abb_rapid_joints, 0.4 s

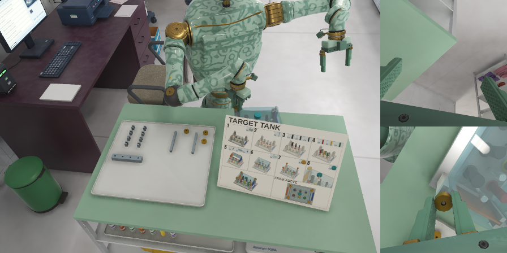R joints 74 23 -66 116 133 -146 -152, 399 -70 113, 0 0 -100, 90 43 0, 22. L joints 132 85 -107 127 119 -102 74, 428 378 231, 38 0 -92, 0 100 0, 110. Torso joints 307. Base. Camera 1312 -477 1056, -67 13 -73, 28 96 -8
T_ROB_R: MoveAbsJ [73.8,22.6,-65.9,115.7,133.1,-146.0,-151.6], vmax, fine, tool0;
T_ROB_R: g_MoveTo 22.4;
T_ROB_L: MoveAbsJ [132.5,84.9,-107.2,127.2,119.2,-102.1,74.3], vmax, fine, tool0;
T_ROB_L: g_MoveTo 110.0;
Set_torso [306.7];
Set_base [0.0,0.0,0.0];

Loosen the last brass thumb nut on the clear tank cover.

T_ROB_R: MoveAbsJ [75.0,22.9,-67.0,115.6,132.3,-143.8,-146.9], vmax, fine, tool0;
T_ROB_R: g_MoveTo 36.4;
Set_base [-0.1,0.0,0.0];
